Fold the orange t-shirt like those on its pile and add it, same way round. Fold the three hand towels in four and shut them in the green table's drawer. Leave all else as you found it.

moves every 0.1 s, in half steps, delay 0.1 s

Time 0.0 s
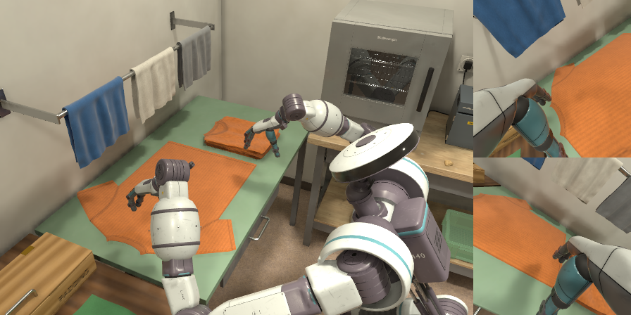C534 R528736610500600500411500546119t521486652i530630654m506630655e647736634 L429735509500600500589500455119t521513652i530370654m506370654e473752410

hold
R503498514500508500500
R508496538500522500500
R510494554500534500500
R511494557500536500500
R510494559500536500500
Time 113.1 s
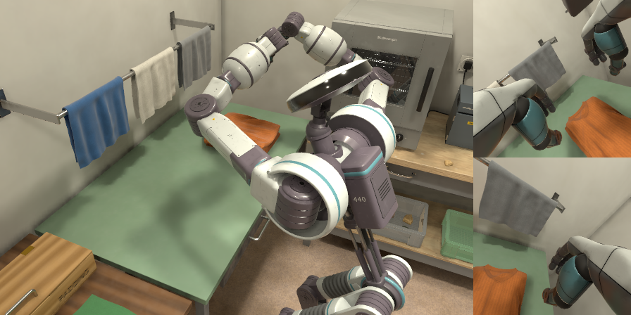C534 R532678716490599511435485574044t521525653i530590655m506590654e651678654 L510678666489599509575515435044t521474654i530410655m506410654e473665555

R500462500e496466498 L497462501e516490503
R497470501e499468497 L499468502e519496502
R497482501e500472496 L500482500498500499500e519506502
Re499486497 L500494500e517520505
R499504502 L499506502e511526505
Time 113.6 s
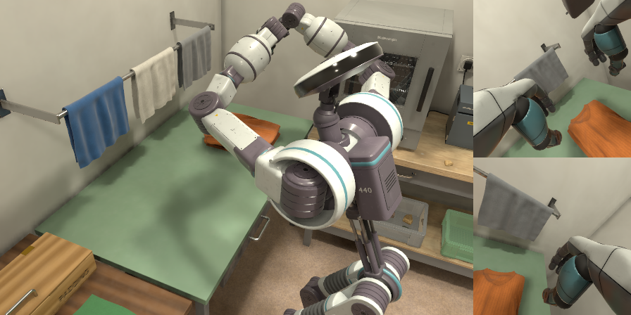C534 R532668716490599511435485574044t521525653i530590655m506590654e650669653 L510668666489599509575514435044t521474654i530410655m506410654e477663555

L499506502500500500500
R500496500500500500500
hold
R501496498i500501500m500501500 L501496498
R485486505501498503500t500496500i500504500m500504500 L485488505501498503500t500503500i500497500m500497500e492476494
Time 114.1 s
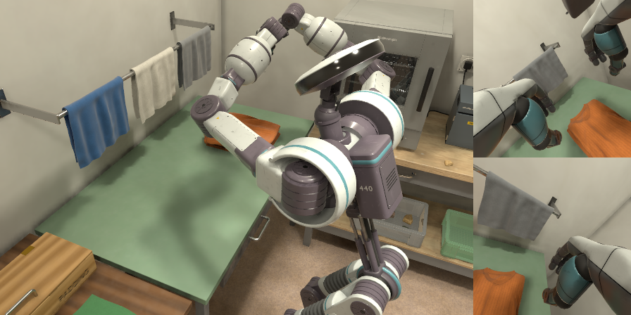C534 R532669716491599511435486574044t521525653i530590655m506590654e650669653 L510669666490599509575514435044t521474654i530410655m506410654e479667556

R461472514505496504500t500494500i500506500m500506500 L463474515504496506500t500506500i500494500m500494500e478442484
R442464519508496508500 L443464521508496508500e471418477
R438464519508496508500 L437462521508496508500e472416473
R440460518509496508500 L438460519508496508500e479416474
R443462517509496508500 L441460521508496508500e488418477
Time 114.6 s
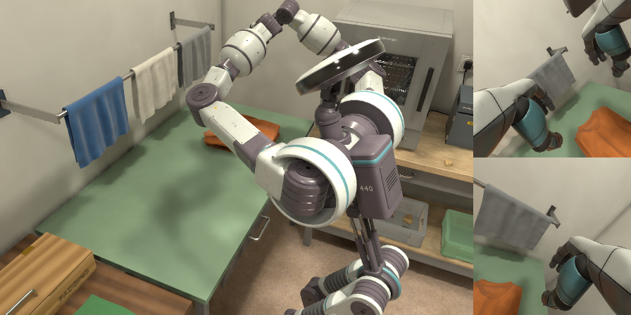C534 R522662720486598514433480572056t521520653i530596655m506596655e640670656 L500662670484598512576520438055t521479654i530404655m506404654e474652552

R444460520509496508500 L443458521509496510500e491420475
R443462521509496508500 L443460521509496508500e497422477
R439462520509496508500 L441462521509496508500e500424478
R440462518509496508500e440498507 L437460521509496508500e509424478
R440466518509496508500 L439464520509496508500e513434486
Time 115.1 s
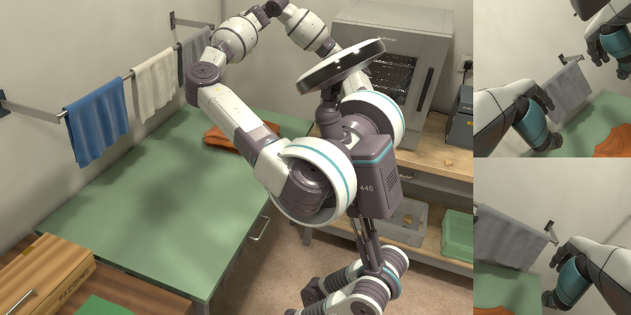C534 R508653725479596520432471568056t521520653i530596655m506596655e624669659 L486653675476596517576529442055t521480654i530404655m506404654e473631546

R441468521509496508500 L440464523508496508500e512460492
R442466523509496508500 L442464525509496510500e511480500
R440472524509496508500 L441472527509496510500e509494504
R437482525508498508500 L439482526508496508500e508504508
R436480527 L436480527e512506514
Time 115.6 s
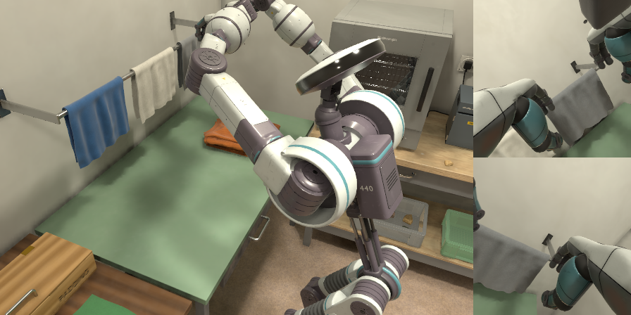C534 R490643731471592526432461562056t521520653i530596655m506596655e608668660 L468643682467592522576540448055t521480654i530404655m506404654e476622545

R436482527504500502500 L435482529e516508518
R436488527 L435490531e520512519
R435492531 L434494533
R436496534 L436498534
R452500525 L452502525
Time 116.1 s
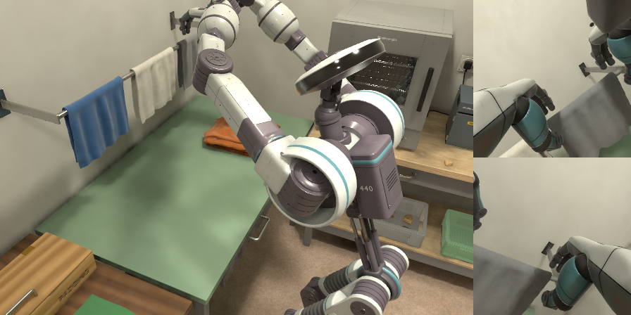C534 R472639739469591527432459561056t521520653i530596655m506596655e589662659 L450639690466591523576541449056t521480654i530404655m506404654e482624550

R477500512 L477502512
L497500503503500503500
hold
hold
hold
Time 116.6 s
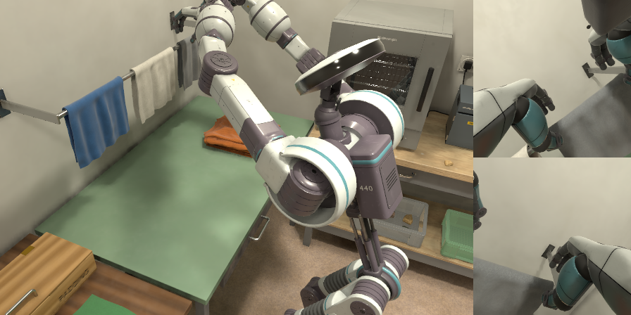C534 R466640742469591528432459561056t521520653i530596655m506596655e582660657 L444639693465591524575542450056t521480654i530404655m506404654e485627553

hold
R498502504 L497502503
hold
L502498501
hold
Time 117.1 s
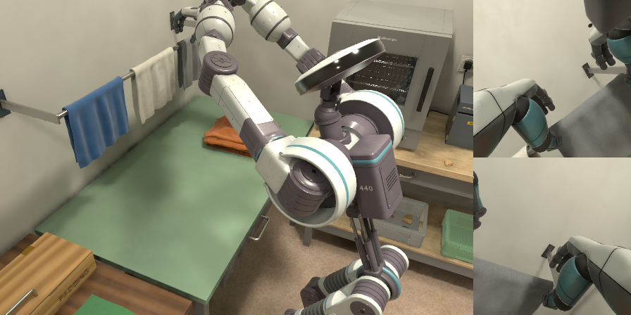C534 R466640742469591528432458561056t521520653i530596655m506596655e582660657 L443640693465591524575542450056t521480654i530404655m506404654e485627553

hold
R497510503t500504500i500498500m500498500 L495510502t500495500i500503500m500502500
R493520506t500502500i500499500m500499500 L489522506t500497500i500501500m500501500
R492528508t501509499i500495499m500497499 L486530507t500491499i500504500m500502500
R492530508t500501500i500498500m500499500 L486530507t500498500i500502500
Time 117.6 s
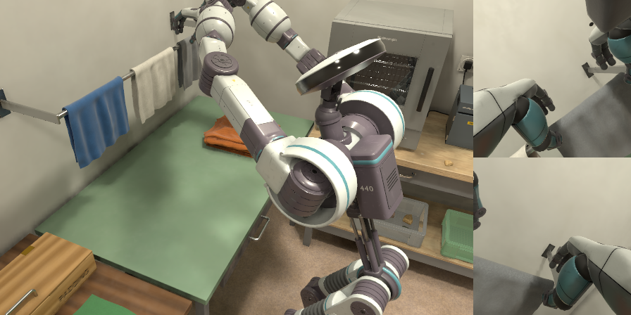C534 R466641743469591528432458561053t521522653i530595655m506595655e582661657 L443641693465591524575543450051t521477654i530406655m506405654e485628554

R495528507t500501500 L486528507
R496524505t500509499i500493499m500496499 L489524506t500494499i500506499m500503499
R498518506t500499500i500499500m500499500 L491518505t500501500i500501500m500503500
R497516503t500502500i500498500m500499500 L494516504
R497510503t500495501i500502501m500500501 L495512502
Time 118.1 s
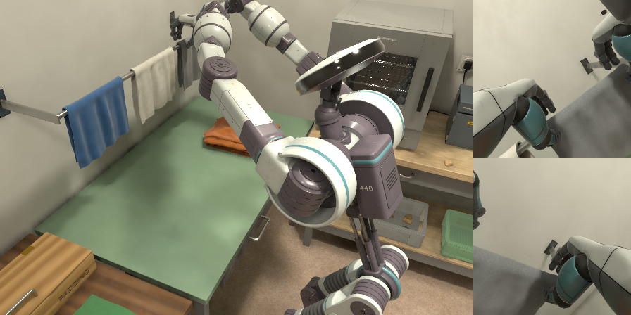C534 R464648744469591528432458561041t522529652i530589654m506592654e582664657 L439648695465591524575543450041t521471653i530411654m506408654e485632555

R497508501
Ri500501500 L498502499
R500500500t500499500
L500500500
hold
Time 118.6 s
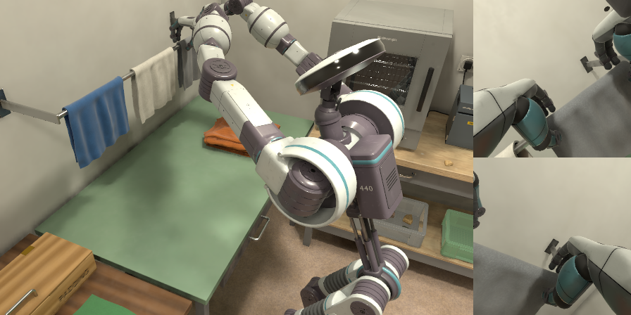C534 R464650745469591528432458561046t522525653i530591655m506592655e582664657 L439650696465591524575543450045t521475653i530409655m506409654e484633555

hold
hold
hold
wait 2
R503500499 L503498499
hold
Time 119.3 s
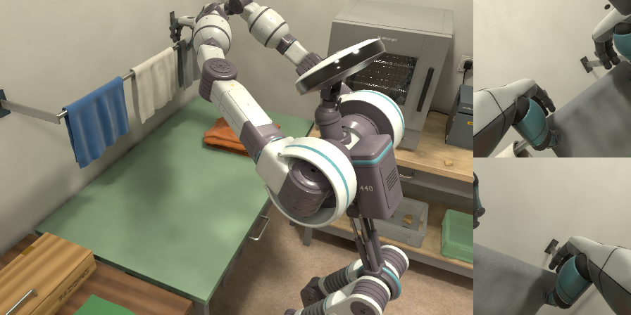C534 R464650745469591528432458561047t522524653i530591655m506592655e582664657 L439650696465590524575543450045t521475653i530409655m506409654e485633555

L501498498
hold
hold
hold
Rt500502500i500498500m500498500 Lt500499500i500502500m500502500
Rt500505500i500495500m500495500 Lt500495500i500506500m500505500
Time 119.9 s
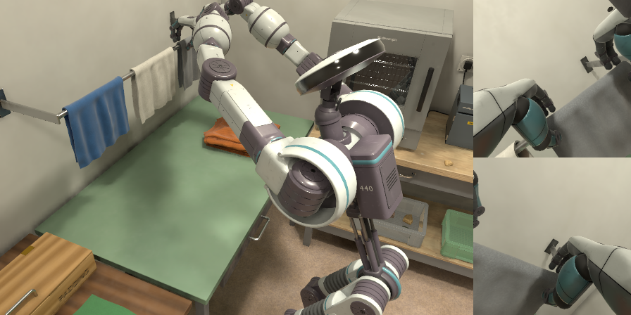C534 R464650745469591528432458561047t522524653i530591655m506592655e582664657 L439650695465590524575543450045t521475653i530409655m506409654e484633555

Rm500495500
Rt500504500i500495500m500495500 Lt500495500i500506500m500505500
Rt500504500i500495500m500494500 Lt500496500i500506500m500505500
Ri500495500m500494499 Lt500496500i500506500m500505500
R500500500t499504500i500495500m500497499 Lt500496500i500506500m500505500
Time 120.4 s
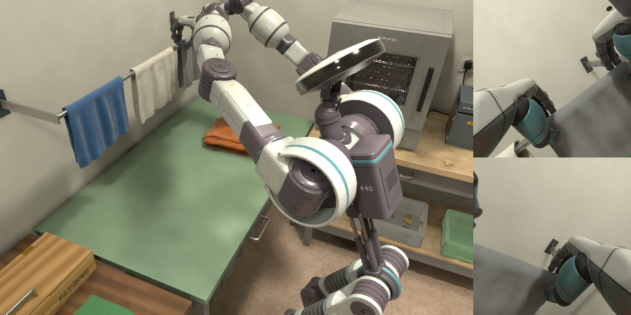C534 R464649745469591528432458561034t522531653i530584655m506587655e582664657 L439650695465590524575543450031t521468653i530418655m506417654e484633555

Rt499504500i500495500m500498499 Lt500496500i500506500m500505500
Rt500504500i500494500m500499499 Lt500495500i500507499m500505500
Rt500504500i500494500 Lt500495500i500505499m500505500
Rt500504500i500495499 Lt500494500i500503499m500505500
Rt500504500i500497499 Lt500498499m500506500
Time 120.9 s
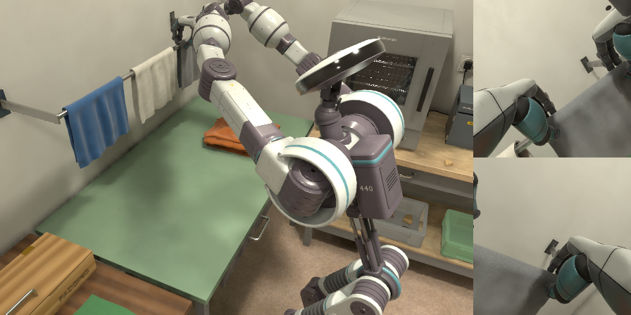C534 R464649745469591528432458561026t521536653i530580656m506586655e582664657 L439649695465590524575543450023t522465654i530420656m506423655e484633555

Rt500504500 Lm500506499
Rt500504500 Lt500492498i500507498m500503498
Rt500504500 Lt501485497i500510497m500504497
Rt500504500 Lt501479495i499514496m500506497
Rt500505500 Lt501479495
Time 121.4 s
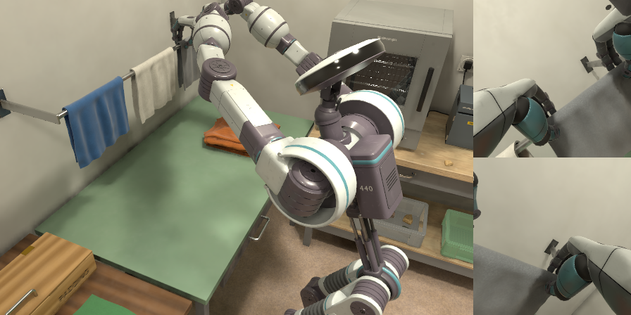C534 R464649745469591528432458561023t521541654i530581655m506586654e582664657 L439650695465590524575543450022t522464654i530421655m505424655e484633555

Rt500505500 Lm501507497
Rt500504499
Rt501508497i499492498m500497499 Li500515496
Rt502514496i499488497m500495499
Rt502518494i499484496m500493498
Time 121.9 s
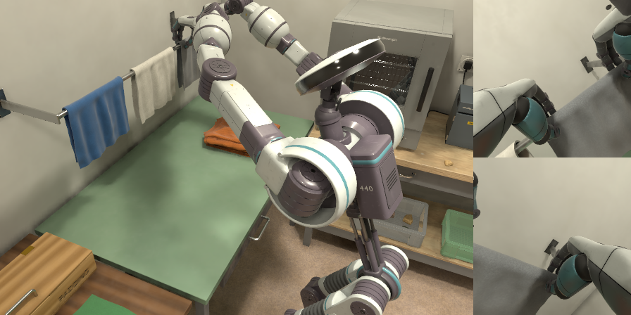C534 R464649745469591528432458561021t520543653i530581655m506586654e582664657 L439649695465590524575543450021t521463654i529421655m506423655e484633555

hold
Lm500508497
hold
hold
Lt501480494
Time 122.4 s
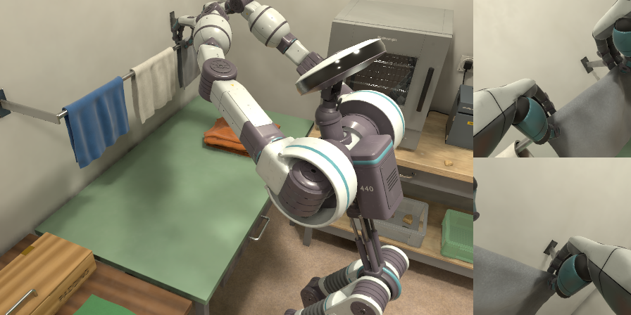C534 R465648744469591529433458561007t519551651i530576655m506581653e582664657 L439649695465590524575543450021t522463654i529420656m506423655e484633555

hold
hold
hold
hold
hold
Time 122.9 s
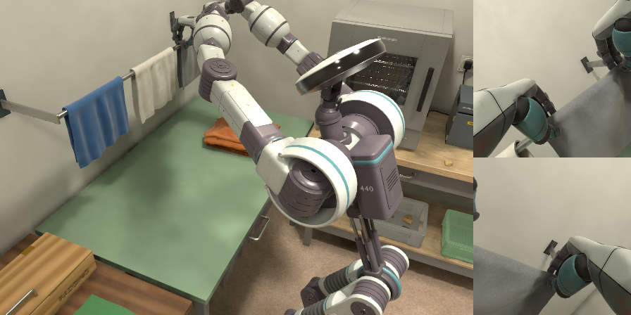C534 R464648744469591529433458561007t519551651i530576655m506581653e582664657 L439649695465590524575543450021t522463654i529420656m506423655e484633555

hold
hold
hold
hold
hold
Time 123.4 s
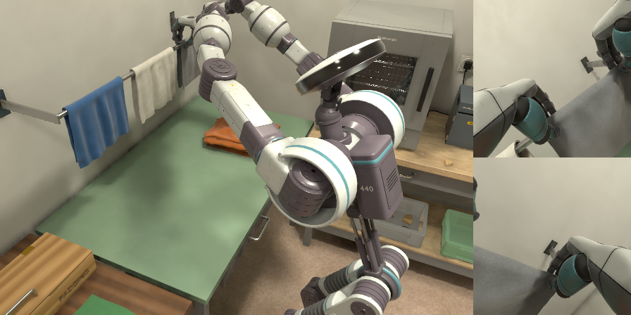C534 R464648744469591529433458561007t519551651i530576655m506581653e582664657 L439649695465590524575543450021t522463654i529420656m506423655e484633555

hold
hold
hold
hold
hold
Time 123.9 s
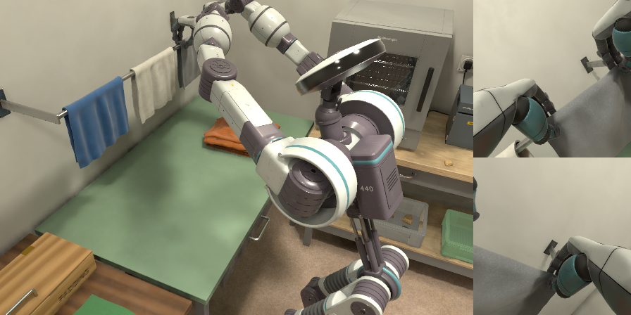C534 R464648744469591529433458561007t519551651i530576655m506581653e582664657 L439649695465590524575543450021t522463654i529420656m506423655e484633555

hold
hold
hold
hold
hold
hold
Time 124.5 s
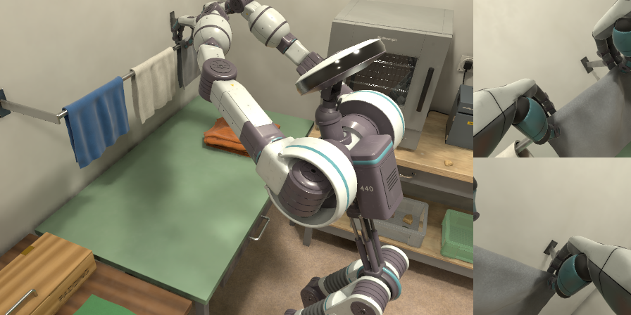C534 R464648744469591529433458561007t519551651i530576655m506581653e582664657 L439649695465590524575543450021t522463654i529420656m506423655e484633555

R497510501 L502498501
R500506500 L502494501
R500504500 L504492500
R501500498 L505488498
R501498498t503510497m500499500 L505488498
R501498498 L503490497t501480494
R500498500t503509497i500491497m500499500 L498500499
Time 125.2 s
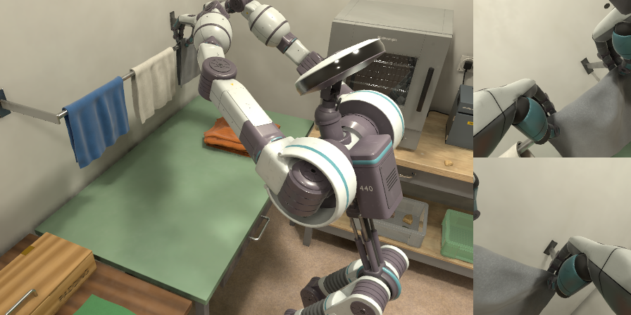C534 R465647744469591528433458561004t520552651i530574654m506580653e583663657 L440647695465590524575543450013t522460653i529425654m506427654e484632554

R498498499t503509497e499498502 L497504501i500508497e501492498
R500496500m500499500e501506498 L500502500
R503494499e500500500 L500500500
R503492499i500490497m500499500e500498500 L500498500i500509497m500503499
L501498498
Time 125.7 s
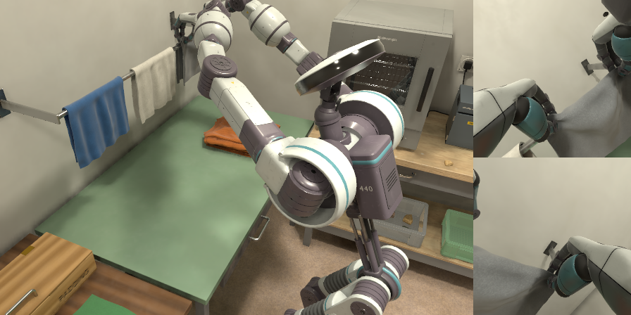C534 R465646743469591528432458561004t520553651i530574654m506579653e582663658 L440646695464590524575543450002t522452651i530428654m506430653e484630554

R501496498t503509497 L501498498
R501494498t503510497m500499500 L501496498
R503496499 L503496499
R503496499 L503496499
R503496499m500499500 L503496499m500502500
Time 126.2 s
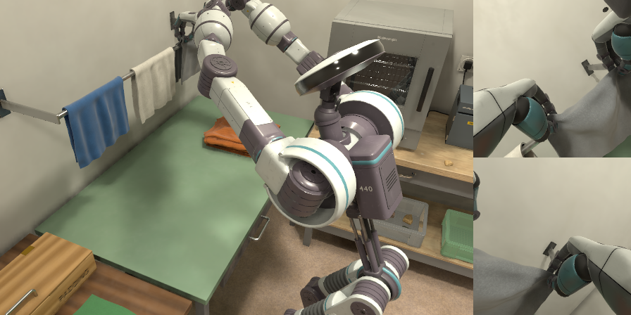C534 R466645743469591528432458561003t521553651i531574655m506579653e583663658 L441645694465590524575543450002t522452651i530429653m506431652e485630554

R501496498i499489496 L503496499
R501494498t502510496 L502494496
R502492496 L503492497t501490497
R503492497 L503490497
R505492498 L505490498
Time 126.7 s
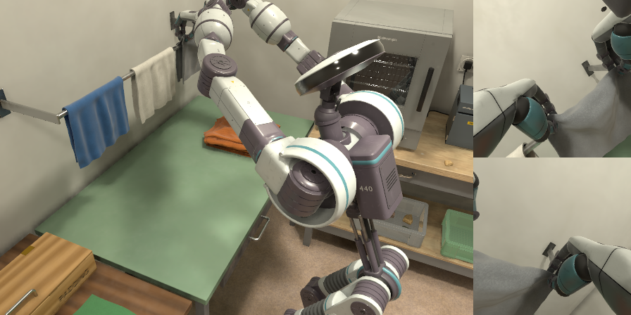C534 R466643743469591528432458561003t520553651i530574655m506578653e583662658 L441643694465590524575543450001t522452651i530429653m506431653e484629553

R505490498 L505488498i500509498m500502499
R504488495 L505488498
hold
L501498498t501489496i499509497m500503499
hold
